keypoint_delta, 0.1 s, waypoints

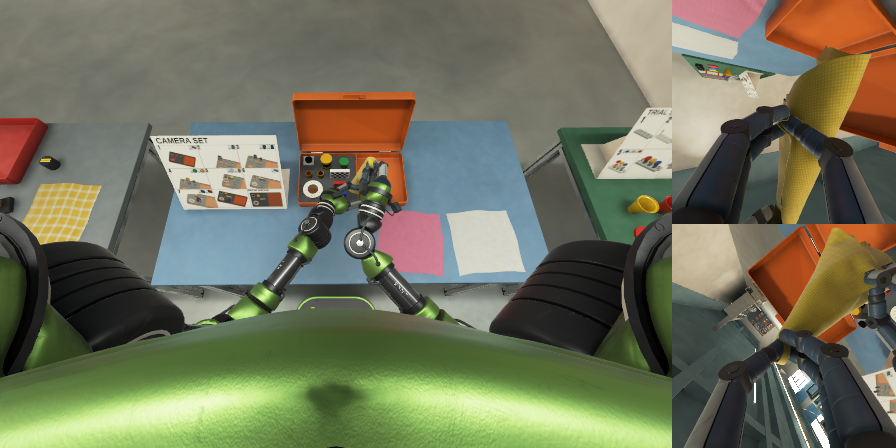R 106 603 404, 6 35 94, -52 81 -27, 0, tips 0 -3 146, 12 4 147, -12 6 148. L 90 745 406, 82 31 48, -50 0 87, 0, tips 0 6 146, 12 -3 147, -12 -4 147. Base. Head 0 69. Camera 953, 0 93 36, 100 0 0

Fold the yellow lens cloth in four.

R501499500499503499498503498t500514493i500488495m500486494 L500499500500501500500501500t500485493i500511495m500513494 B500500500 E500499
